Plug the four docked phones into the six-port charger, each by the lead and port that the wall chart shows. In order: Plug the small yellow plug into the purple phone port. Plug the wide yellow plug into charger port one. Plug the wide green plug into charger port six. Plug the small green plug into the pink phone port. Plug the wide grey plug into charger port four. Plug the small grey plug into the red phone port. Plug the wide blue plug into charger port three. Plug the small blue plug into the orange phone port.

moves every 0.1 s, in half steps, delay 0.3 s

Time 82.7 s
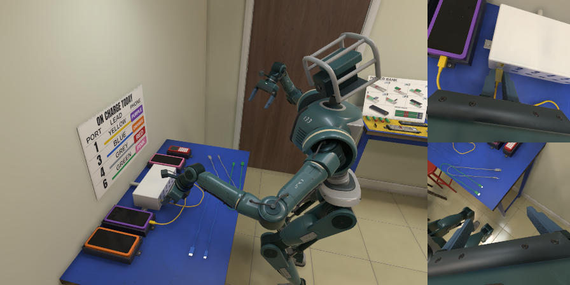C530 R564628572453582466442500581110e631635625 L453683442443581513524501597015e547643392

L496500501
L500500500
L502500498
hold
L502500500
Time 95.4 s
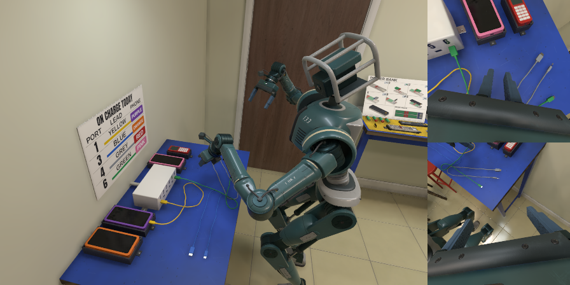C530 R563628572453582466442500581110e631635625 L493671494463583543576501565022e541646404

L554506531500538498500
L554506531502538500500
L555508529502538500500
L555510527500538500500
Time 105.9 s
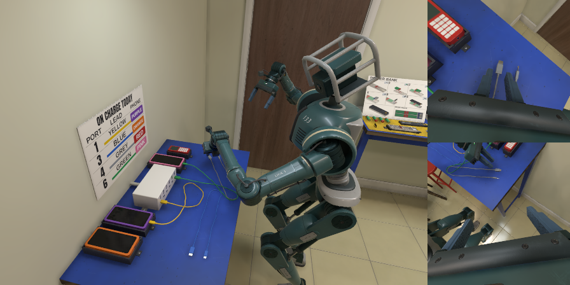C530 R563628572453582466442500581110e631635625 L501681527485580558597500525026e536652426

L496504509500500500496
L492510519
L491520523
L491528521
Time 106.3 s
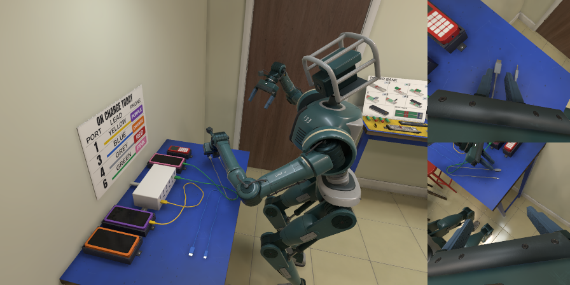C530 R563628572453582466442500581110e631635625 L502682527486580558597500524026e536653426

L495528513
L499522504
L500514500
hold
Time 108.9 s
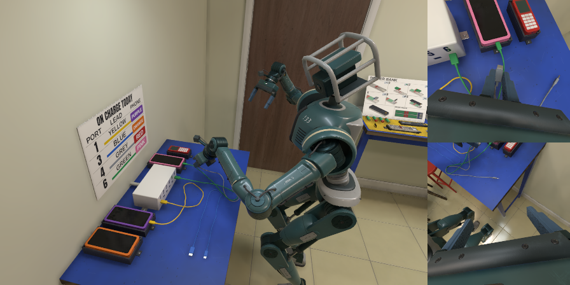C530 R563628572453582466442500581110e631635625 L484675496458580542570500571015e541649406

L462512413498464500500
L457520435498468500500
L452528460500474500500
L460526485500482500500
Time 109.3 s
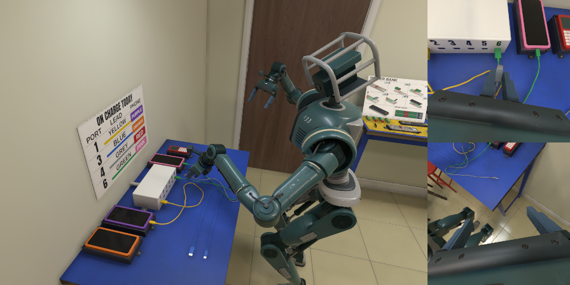C530 R563628572453582466442500581110e631635625 L475676473446580527544500590015e546648397

L474520498500490500500
L487508503
L496502501
hold
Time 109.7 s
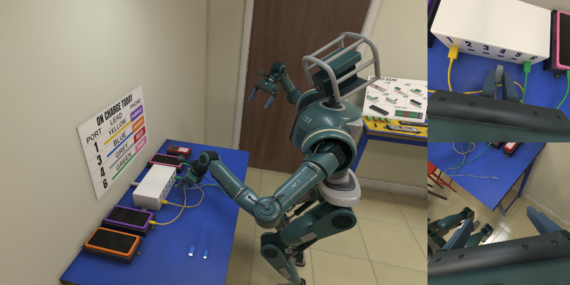C530 R563628572453582466442500581110e631635625 L466681463443581515525500597015e546649398

hold
L491500502498500502500
L485500505
L482500506
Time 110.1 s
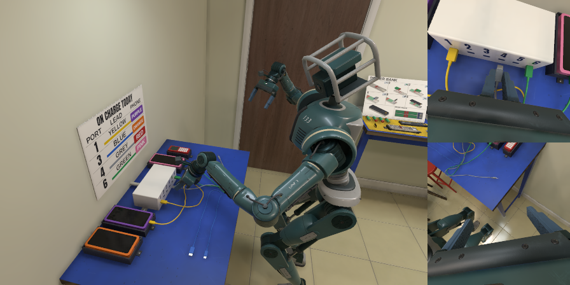C530 R563628572453582466442500581110e631635625 L464682464442580514524500597015e545649400

L481498504
L483498504
L483500504
L478500505500500502500
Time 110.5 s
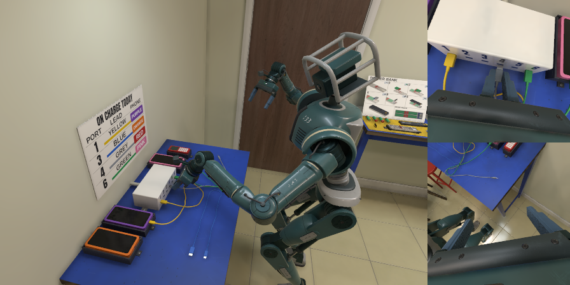C530 R563628572453582466442500581110e631635625 L461683465442580514524501597015e544649402

L476500505
L481500504
L485500503
L489500502
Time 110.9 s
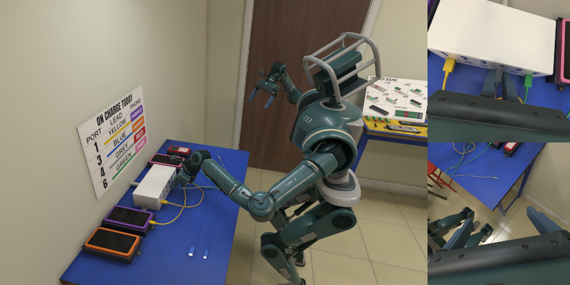C530 R564628572453582466442500581110e631635625 L459682465443581513524501597015e542649404

L494500501
L498500500
L500500500
L502500500
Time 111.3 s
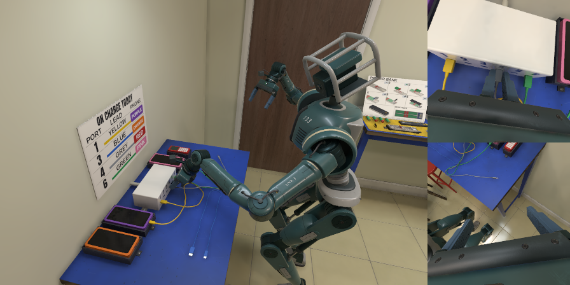C530 R563628572453582466442500581110e631635625 L459682465443581513524501597015e542649405

hold
hold
L500498500500500500510
L502498500500500500507
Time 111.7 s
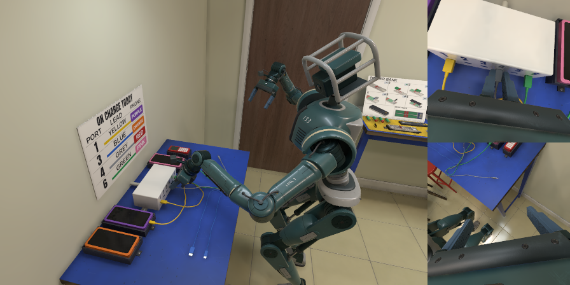C530 R563628572453582466442500581110e631635625 L459683465442580513524501597015e542649404

hold
hold
L502496498
L509484498
L522468503500504500500
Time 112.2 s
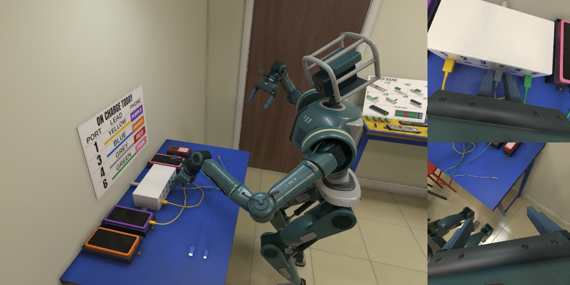C530 R563628572453582466442500581110e631635625 L459682465442580513524501597022e543649404

L538452515500510500500
L551454536500518500496
L558472560500528498500
L560488577500536498500
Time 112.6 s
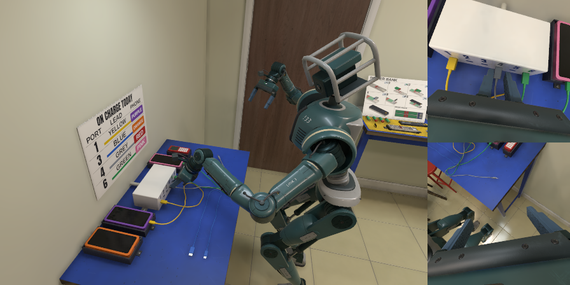C530 R563628572453582466442500581110e631635625 L461679465442580514525501597022e543648402

L561496584500538500500
L561498584500538500500
L563500584500538498500
L561500582500538500500
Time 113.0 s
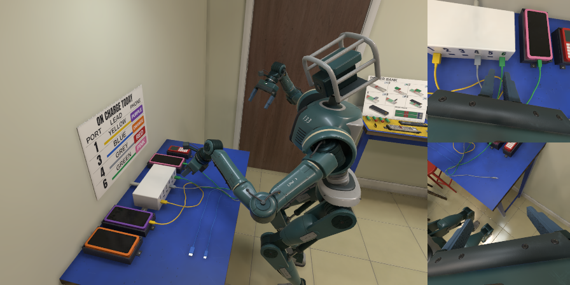C530 R563628572453582466442500581110e631635625 L473672477446580525543501590018e543647402

L561504582502538500500
L562506580502538500500
L564510580500538498500e486504534
L564510580500538498500
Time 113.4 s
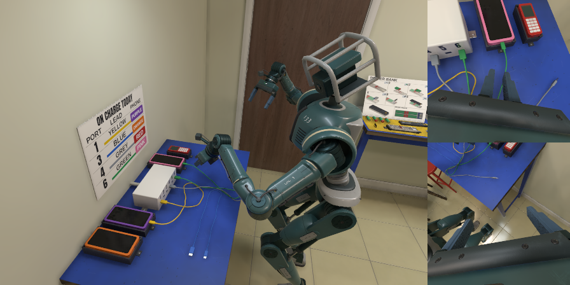C530 R563628572453582466442500581110e631635625 L487672495455580539567501574018e541649407

L562514580502538500500
L559522575502536500500
L553532565500534500500
L540534548500528500500
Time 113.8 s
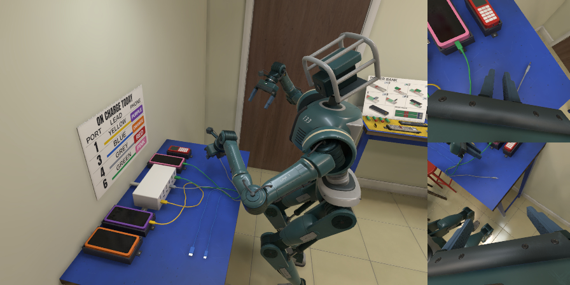C530 R563628572453582466442500581110e631635625 L501673512469580551585500552018e538650415

L524530528500518498500
L511520513
L503510503500502500500
hold
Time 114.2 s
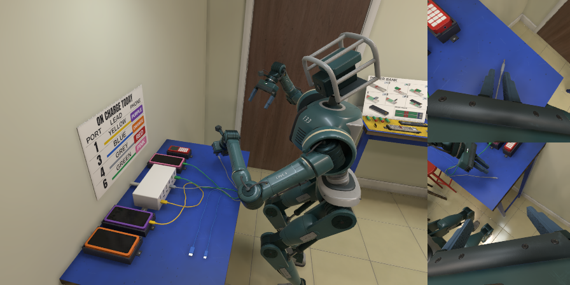C530 R563628572453582466442500581110e631635625 L512680526482580557596501529018e537654423

hold
hold
L496504509500500500496
L494510519
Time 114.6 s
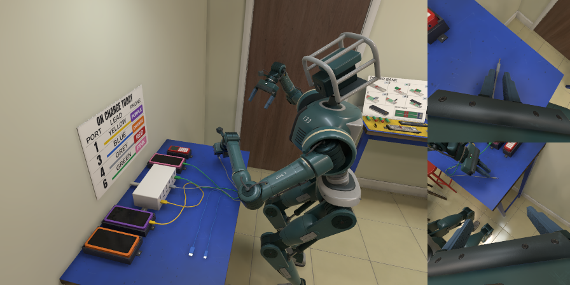C530 R563628572453582466442500581110e631635625 L514682528485580558597500525018e538655424

L492520525
L493528521
L495528511
L499522504502500500500
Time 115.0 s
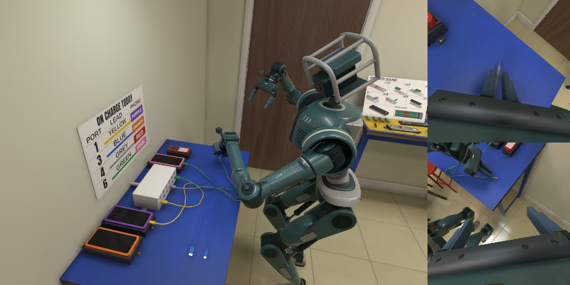C530 R563628572453582466442500581110e631635625 L513684531485580558597500525014e538655426

L500512500
hold
hold
L498502500500500500486
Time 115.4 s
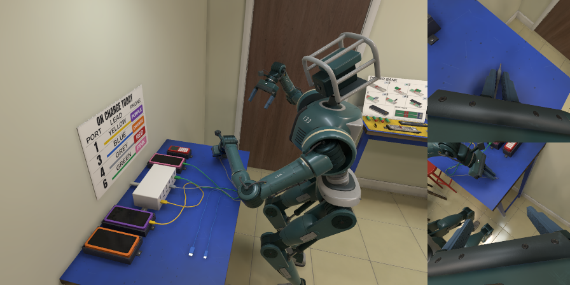C530 R563628572453582466442500581110e631635625 L512689533485580558597500525014e538657429

hold
hold
L502502500
hold
hold
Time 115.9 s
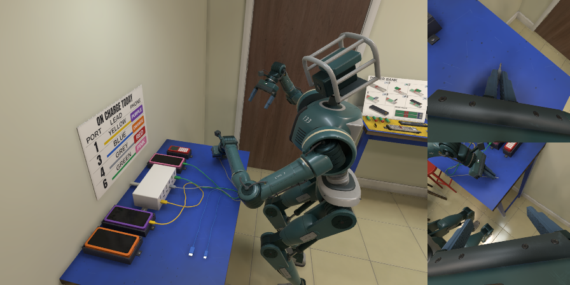C530 R563628572453582466442500581110e631635625 L512689533484580558597500525007e539658429

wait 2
L498488500498498500500
L494474501498494500500
L485454501500488500500
L479448501500480500500
L473462500500470500500
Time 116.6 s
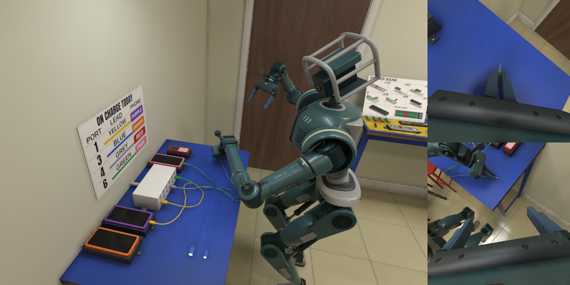C530 R563628572453582466442500581110e631635625 L512689533484580558597500526007e538657429

L469482499500464500500
L467492499500462500500
L467494499500462500500
L469494499500462500500
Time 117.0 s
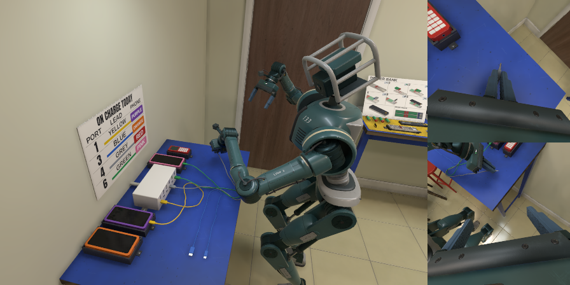C530 R563628572453582466442500581110e631635625 L508679533476580555592500540007e536654431

L470496497500462500500
L470496497500462500500
L470498495500460500500
L472500498500462500500
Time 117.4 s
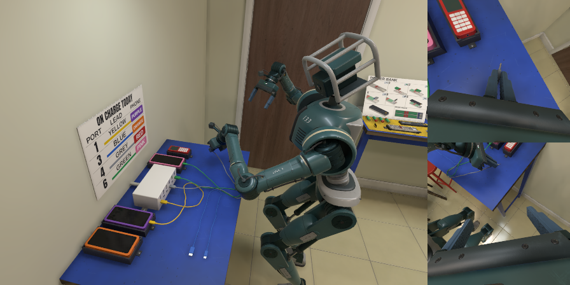C530 R563628572453582466442500581110e631635625 L501678533461580545576500565007e536654436

L472500498500462500500
L470500495500462500500e495486532
L470504497500464500500e490474526
L467514501500472500500e488470524
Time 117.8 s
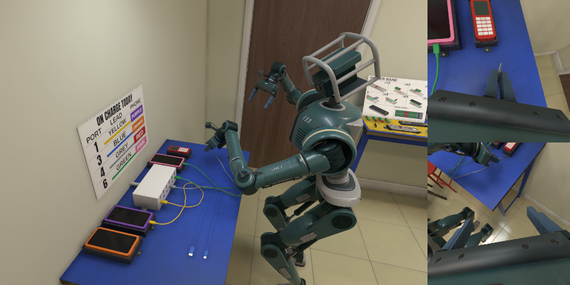C530 R563628572453582466442500581110e631635625 L494677532450580533554500584007e536654443

L462522504500480500500e491472523
L466522505500488500500e492476519
L474518504500492500500e493478513
L485510503e494486507
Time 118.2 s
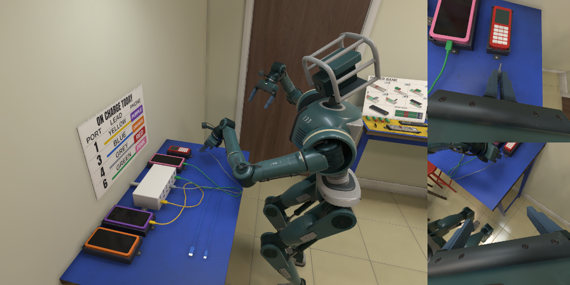C530 R563628572453582466442500581110e631635625 L489678531443580520532500595007e534649449

hold
hold
hold
L494500501498500500500
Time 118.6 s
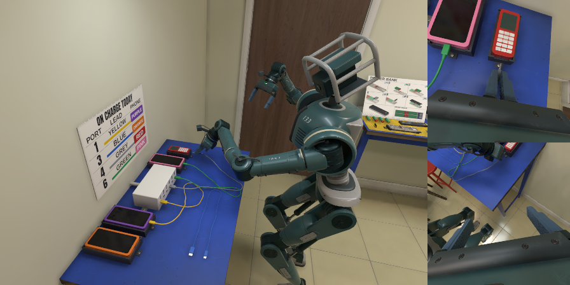C530 R563628572453582466442500581110e631635625 L482682532442580514523500597007e533644452

L487498503
L483498504
L483498502500500502500
L483500502
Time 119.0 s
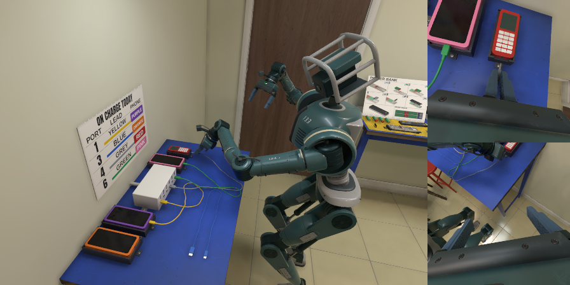C530 R563628572453582466442500581110e631635625 L481682532442580514524500597007e533644452

L485500505
L483500504
L481500504
L481500504
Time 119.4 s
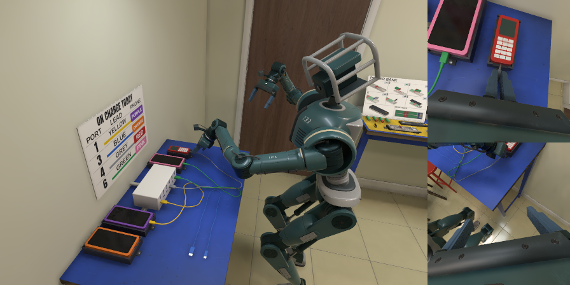C530 R563628572453582466442500581110e631635625 L478682533442580513524501597007e532643454

L479500503
L481500504
L487500501
L492500500
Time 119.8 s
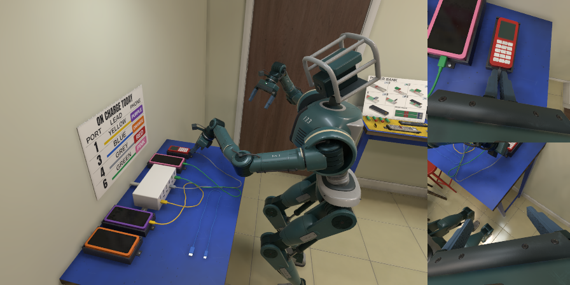C530 R564628572453582466442500581110e631635625 L476682534443581513524501597007e533642456

L496500499
L500500498
L504500499
hold
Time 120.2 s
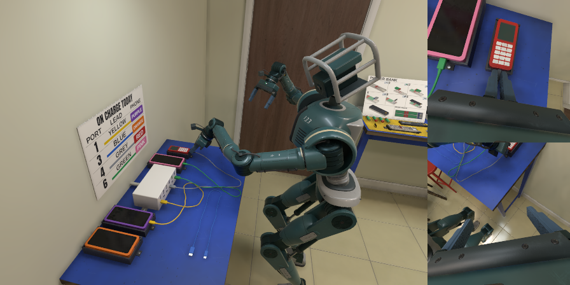C530 R563628572453582466442500581110e631635625 L475682534443581513524501597007e533642456

L504502499
hold
hold
L500500500500500500500
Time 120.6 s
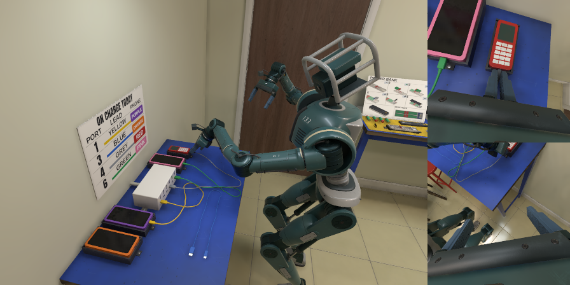C530 R563628572453582466442500581110e631635625 L475682534441580513524501597007e533643456

hold
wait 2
L500498500500500500510
L500498500500500500507
hold
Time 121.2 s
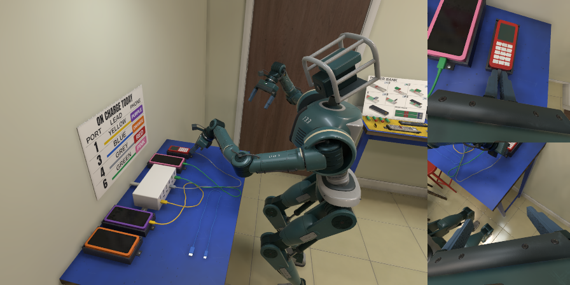C530 R563628572453582466442500581110e631635625 L475682534441580514524501597007e533643455

hold
L504496499
L511488496498500498500
L517474488498498498500
